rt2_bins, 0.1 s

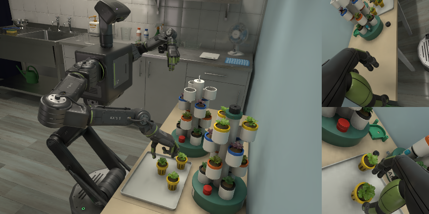R 427 -254 99, 1 1 -100, 85 52 1, 63, tips 15 8 124, 24 85 126, 6 86 125, -10 40 66, -22 39 60. L 222 447 264, 0 0 -100, -49 87 0, 61, tips 15 -8 124, 24 -85 126, 6 -85 125, -10 -40 66, -22 -39 59. Base. Camera 664 -1060 734, -28 85 -44, 94 33 6

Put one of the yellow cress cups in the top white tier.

0 128 127 124 128 129 128 88 128 128 128 128 128 128 128 128 128 128 128 128 128 128 128 128 128 128 128 128 128 91 128 128 128 128 128 128 128 128 128 128 128 128 128 128 128 128 128 128
